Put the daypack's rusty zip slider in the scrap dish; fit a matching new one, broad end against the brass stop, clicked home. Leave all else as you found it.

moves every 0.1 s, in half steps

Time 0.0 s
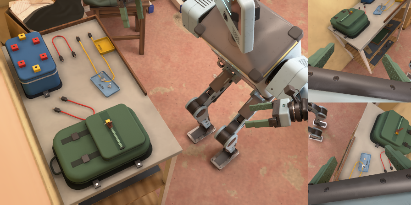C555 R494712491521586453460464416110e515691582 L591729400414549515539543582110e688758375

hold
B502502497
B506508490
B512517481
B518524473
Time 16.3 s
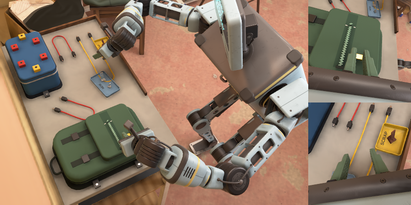C555 R453773505445576535554500584046e499747562 L490759398464567565588500548015e578758357

R510504439498532498500e471426424
R514506433500536498500e474430406
R519508423500544500500e479432386 Le500502500
R521506423502544502500e487440383 Le500500500
R520502437504536504500e498454400
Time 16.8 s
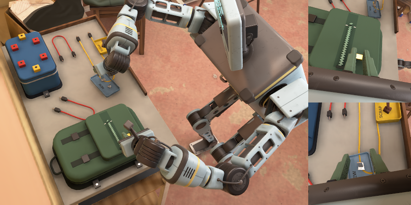C555 R458774486461575553581500559046e493729535 L490760398464567565588500548015e578758357

R515502461502524502500e502472434
R507502484500512500500
hold
hold
hold
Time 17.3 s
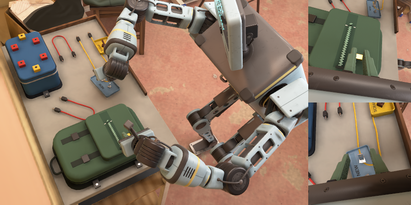C555 R459774483465574557585500552046e493725527 L490760398464567565588500548015e578758357

R498514502500500500484e500498498 L500500500
R496528506500502500500e502490496
R496534506500502500500e502490494
R496534504500502500500e502492494
R498530502e500500496
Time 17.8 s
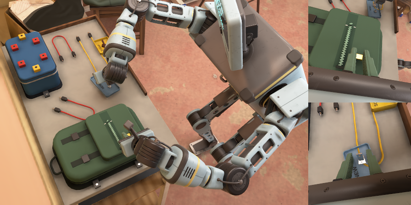C555 R458781484466574558586500551030e494724525 L490760398464567565588500548015e578758357

R500524502e498508498
R500516502e498508500
R500506500e500502502
hold
R500500500500500500470
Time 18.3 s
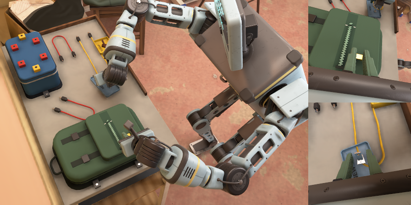C555 R458784484466574558586500551030e494725525 L490760398464567565588500548015e578759357

R500498500
hold
hold
hold
hold
R500480500e506476498
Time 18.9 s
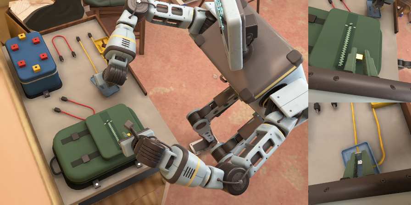C555 R458784484466574558586500551011e494725525 L490760398464567565588500548015e578758357

R500454498500498500500e512456499
R499430490500488500500e514452501
R497420484500476500500e515454509
R496428472500462500500
R496450464500450500500
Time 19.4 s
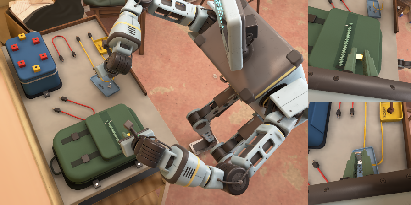C555 R458766480454574549573500568011e497713527 L490760398464567565588500548015e578759357

R495464460500444500500e504490526
R495468460500442500500e504492528
R497470460500442500500
R499468458500444502500
R499468456498444502500e500506532
